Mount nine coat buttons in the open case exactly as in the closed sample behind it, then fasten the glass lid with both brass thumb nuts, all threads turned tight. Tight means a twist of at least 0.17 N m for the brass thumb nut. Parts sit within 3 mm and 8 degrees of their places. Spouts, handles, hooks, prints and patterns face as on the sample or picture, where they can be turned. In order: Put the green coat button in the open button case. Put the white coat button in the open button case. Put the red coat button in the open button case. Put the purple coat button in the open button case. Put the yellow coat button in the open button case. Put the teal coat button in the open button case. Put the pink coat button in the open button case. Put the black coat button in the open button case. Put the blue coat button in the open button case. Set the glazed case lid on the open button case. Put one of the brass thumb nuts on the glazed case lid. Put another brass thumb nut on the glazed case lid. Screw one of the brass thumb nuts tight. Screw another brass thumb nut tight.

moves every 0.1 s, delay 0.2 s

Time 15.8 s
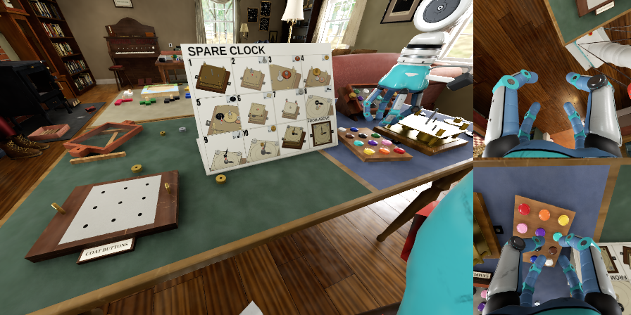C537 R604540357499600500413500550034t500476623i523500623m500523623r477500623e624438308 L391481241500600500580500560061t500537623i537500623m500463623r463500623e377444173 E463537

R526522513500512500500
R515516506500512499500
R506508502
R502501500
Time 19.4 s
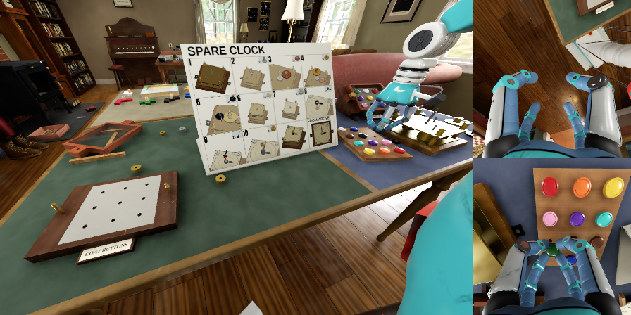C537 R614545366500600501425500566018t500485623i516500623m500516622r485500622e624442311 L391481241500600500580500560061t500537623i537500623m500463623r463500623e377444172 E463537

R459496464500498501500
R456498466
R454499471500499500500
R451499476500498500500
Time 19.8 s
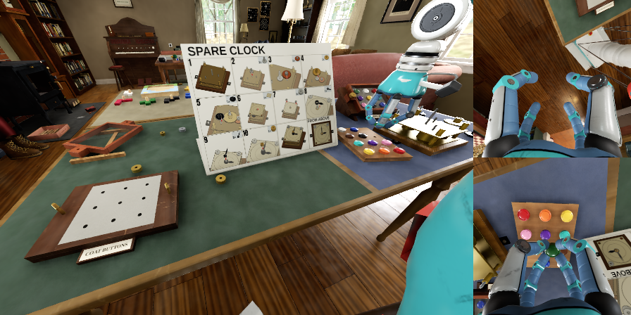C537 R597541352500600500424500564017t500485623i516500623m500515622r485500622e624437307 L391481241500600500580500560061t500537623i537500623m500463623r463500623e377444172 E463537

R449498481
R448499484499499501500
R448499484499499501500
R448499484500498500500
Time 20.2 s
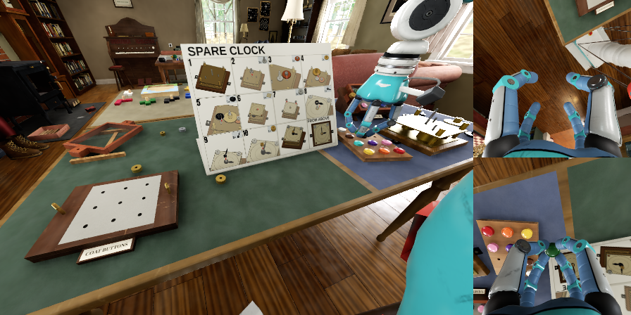C537 R575541342500600500422500563017t500485623i516500623m500515622r485500622e623443313 L391481241500600500580500560061t500537623i537500623m500463623r463500623e377444172 E463537

R448499485e480533530
R448499485500499500500
R448498484500498500500
R449499484
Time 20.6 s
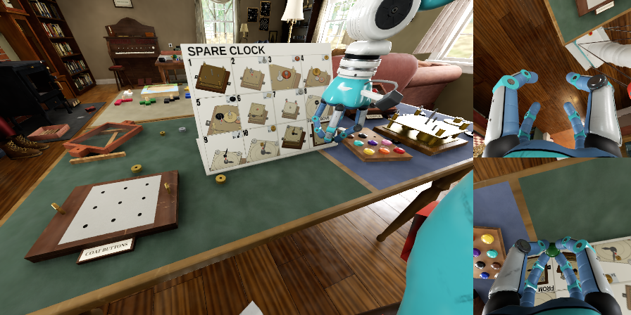C537 R552541335500600500421500561017t500485623i516500623m500515622r485500622e615457326 L391481241500600500580500560061t500537623i537500623m500463623r463500623e377444172 E463537

R448499484500499501500
R448499485501499501500
R448499485501498500500e447526521
R448499484500498500500e444521517
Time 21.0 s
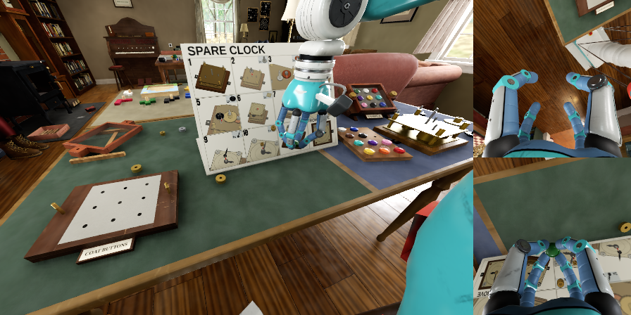C537 R529541328500600500420500559017t500485623i516500623m500515622r485500622e597472337 L391480241500600500580500560061t500537623i537500623m500463623r463500623e377444172 E463537

R448498484
R448499484500499501500
R448499484500498501500
R448499485500498500500
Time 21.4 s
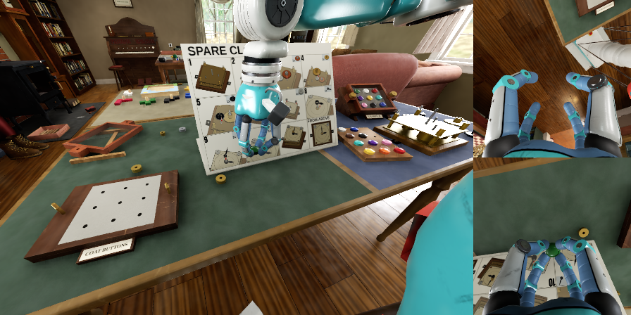C537 R506541321500600500418500558017t500485623i516500623m500515622r485500622e572481343 L391481241500600500580500560061t500537623i537500623m500463623r463500623e377444172 E463537

R447499487
R446499490501499500500
R446498493501498501500
R446498494500498501500
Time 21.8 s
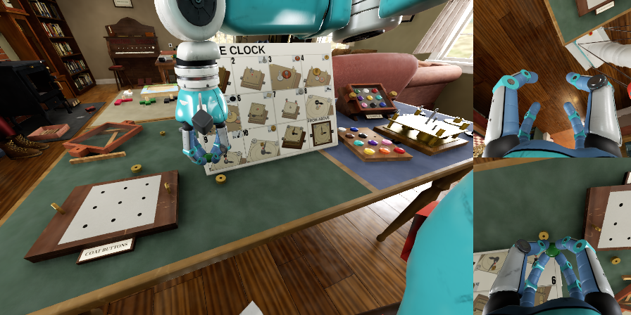C537 R483541315500600500417500556017t500485623i516500623m500515622r485500622e547485341 L391481241500600500580500560061t500537623i537500623m500463623r463500623e377444172 E463537

R446499494500498501500
R446499494
R446498494501499500500
R447500495501498500500
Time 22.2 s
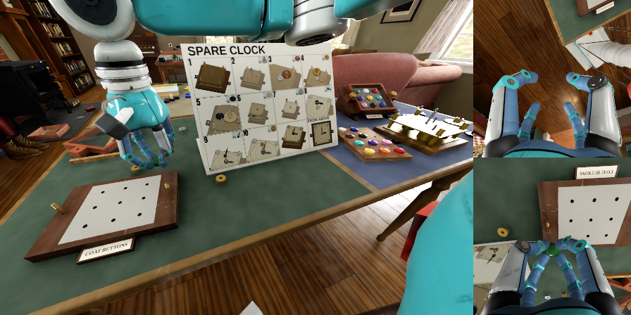C537 R459541313500600500415500553017t500485623i516500623m500515622r485500622e526485332 L391481241500600500580500560061t500537623i537500623m500463623r463500623e377444172 E463537

R449504495
R461509496500499501500
R478513498500499501500
R492512500
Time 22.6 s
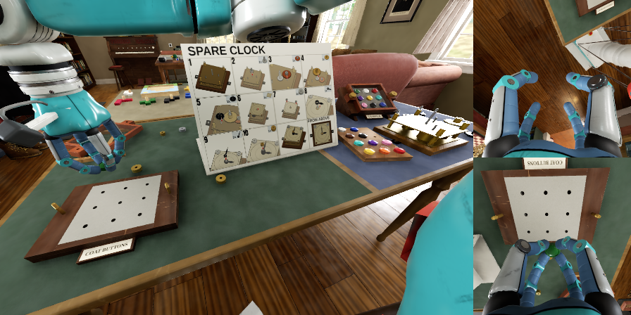C537 R436543310501600500414501552017t500485623i516500623m500515622r485500622e507484317 L391481241500600500580500560061t500537623i537500623m500463623r463500623e377444172 E463537

R499505501501499501500
R500500500
hold
hold
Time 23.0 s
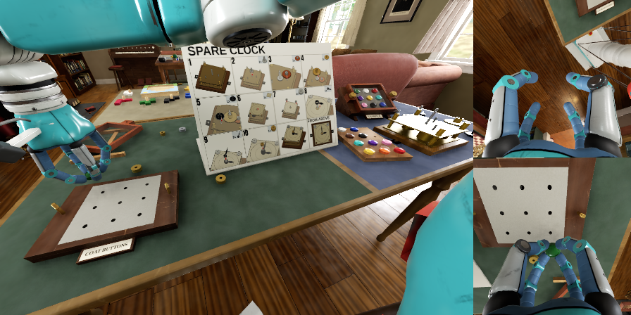C537 R433547310500600500414500550017t500485623i516500623m500515622r485500622e505485315 L391481241500600500580500560061t500537623i537500623m500463623r463500623e377444172 E463537

hold
hold
R501497499
hold
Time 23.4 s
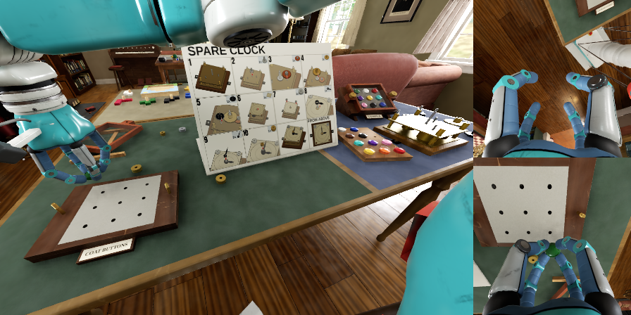C537 R433547310500600500413499550017t500485623i516500623m500515622r485500622e505485315 L391481241500600500580500560061t500537623i537500623m500463623r463500623e377444172 E463537

hold
hold
R502502497
R504505495e502501502
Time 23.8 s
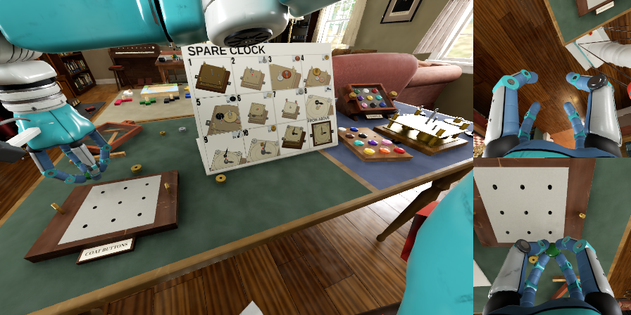C537 R433546310500600500413499550017t500485623i516500623m500515622r485500622e505485315 L391481241500600500580500560061t500537623i537500623m500463623r463500623e377444172 E463537

R505506493
R505506493
R504508496
R502509499
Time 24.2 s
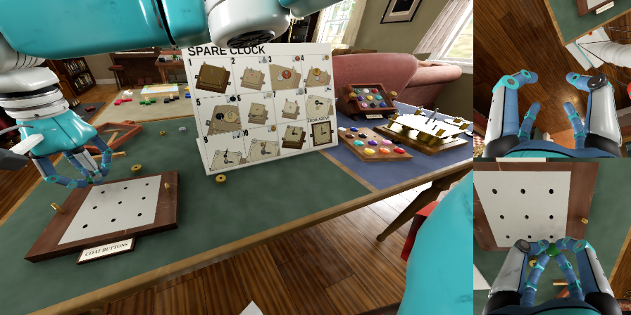C537 R434549308500600500413499550017t500485623i516500623m500515622r485500622e506486315 L391481241500600500580500560061t500537623i537500623m500463623r463500623e377444172 E463537

R500508499
R500507499
R500507499i477499486m501478486r522499486
R501506499i477499486m501478486r522499486
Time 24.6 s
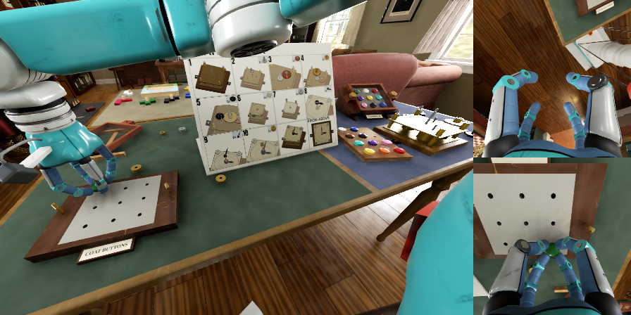C537 R434553307500600500414499550017t500485623i516500623m500515622r485500622e506488315 L391481241500600500580500560061t500537623i537500623m500463623r463500623e377444172 E463537

Ri477499487m501477487r522499487
Ri477499487m501478487r522499487
R500500500i477499486m501478487r522499487
Ri477499486m501477486r522499487
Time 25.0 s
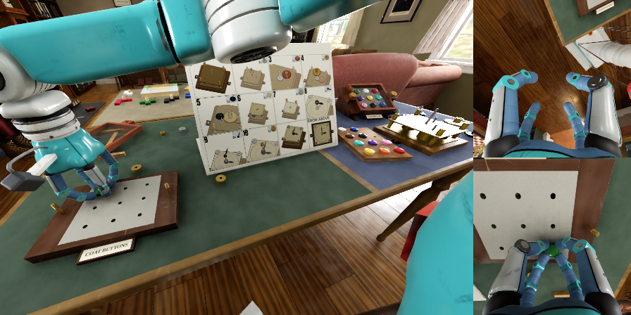C537 R435555307500600501414499550017t500485623i516500623m500515622r485500622e506489314 L391481241500600500580500560061t500537623i537500623m500463623r463500623e377444172 E463537

Ri477499486m501477486r522499487
Rt500513494i482499491m501482491r517499491
R500499500t500504498i493500497m500494497r506500497
R500498500t500499500i501500500m500501500r499500500
Rt500498500i502500500m500502500r498500500
Rt500497500i503500500m500503500r497500500
Rt500496500i504500500m500504500r496500500
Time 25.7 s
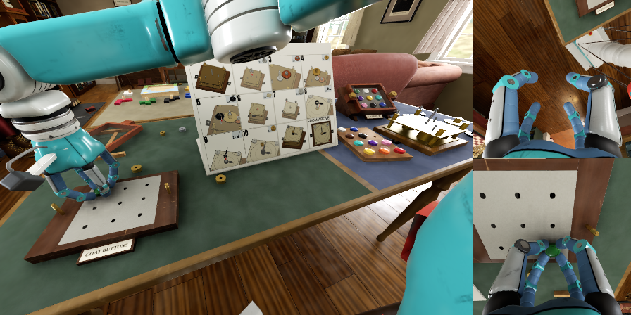C537 R434555307500600500414500550021t500483623i518500623m500517623r484500623e506489314 L391481241500600500580500560061t500537623i537500623m500463623r463500623e377444172 E463537

R501496500t500494500i506500500m500506500r494500500
R501489500500501500500i504500500
R502480500r496500500
R511471501500502500500
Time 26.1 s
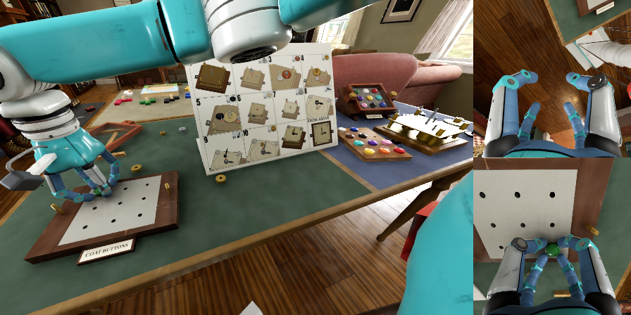C537 R435554307500600501414500550030t500478623i522500623m500522623r479500623e506488315 L391481241500600500580500560061t500537623i537500623m500463623r463500623e377444172 E463537

R522466502
R537476505499502500500
R549489507e541498534
R554497507500501499500
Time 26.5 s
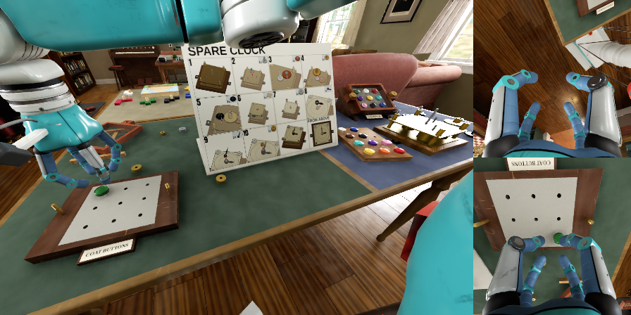C537 R441542308499600501415499552034t500476623i524500623m500524623r476500623e515485325 L391481241500600500580500560061t500537623i537500623m500463623r463500623e377444172 E463537

R554499507500501499500
R554499506499502500500
R553498507
R553499508500501499500
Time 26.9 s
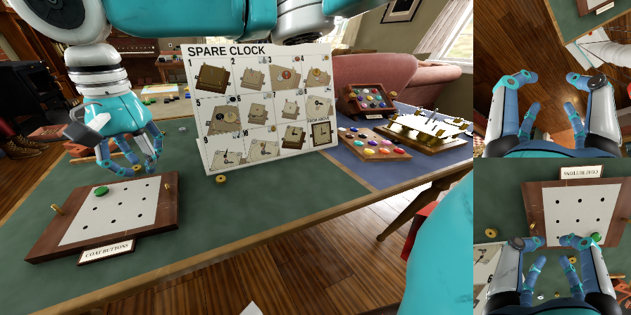C537 R464542312500600500416500554035t500476623i524500623m500524623r476500623e536486337 L391481241500600500580500560061t500537623i537500623m500463623r463500623e377444172 E463537

R553499508500501499500
R553498510500502499500
R552498512
R551499513499501500500e554486503
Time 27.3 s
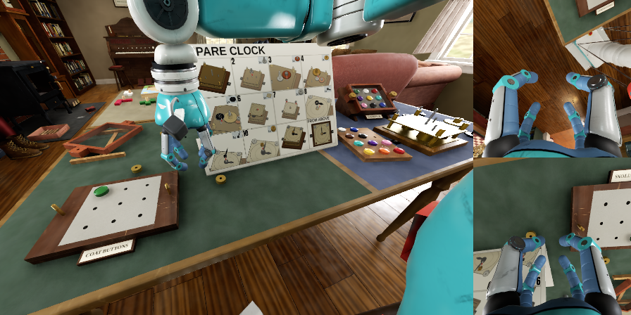C537 R487542316500600500417499556035t500476623i524500623m500524623r476500623e558485342 L391481241500600500580500560061t500537623i537500623m500463623r463500623e377444172 E463537

R552499514499502500500e555485498
R552499514e555485493
R551499514500501500500e554481489
R551499514500501500500
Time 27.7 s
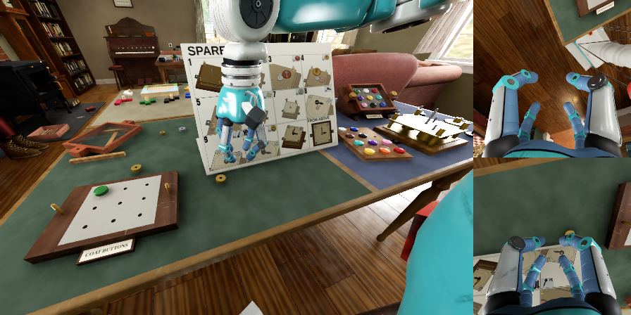C537 R510541322500600500419500558035t500476623i524500623m500524623r476500623e582478342 L391481241500600500580500560061t500537623i537500623m500463623r463500623e377444172 E463537

R551499514500502499500
R551499515500502499500
R551499515
R551498514500501500500
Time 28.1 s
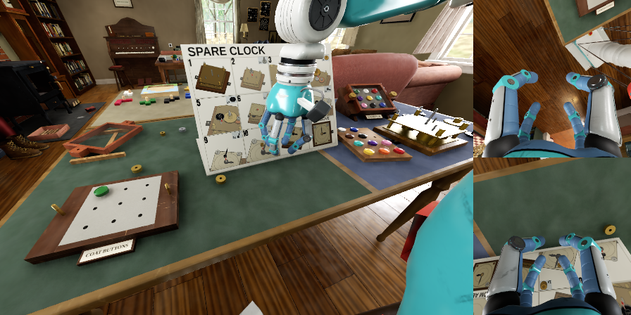C537 R532542329500600500420500560035t500476623i524500623m500524623r476500623e604467334 L391481241500600500580500560061t500537623i537500623m500463623r463500623e377444172 E463537

R551498514500502500500
R551499515500502500500
R551499515500502500500
R551499515
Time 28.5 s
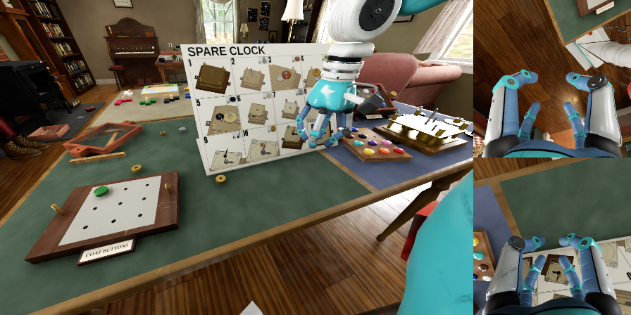C537 R555542336500600500421500562035t500476623i524500623m500524623r476500623e619452321 L391481241500600500580500560061t500537623i537500623m500463623r463500623e377444172 E463537

R551499515500501500500
R551499515500502500500
R550499518
R543499527500501499500
